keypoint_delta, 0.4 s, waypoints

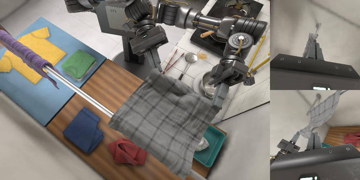R 66 447 252, 27 23 -93, -85 51 -12, 2. L 232 450 139, -46 6 -88, 12 -98 -13, 2. Base. Camera 1751, -1 93 38, 100 1 0

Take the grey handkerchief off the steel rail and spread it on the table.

R504495530493519502502517506 L501489533500536504504526506 B500500500
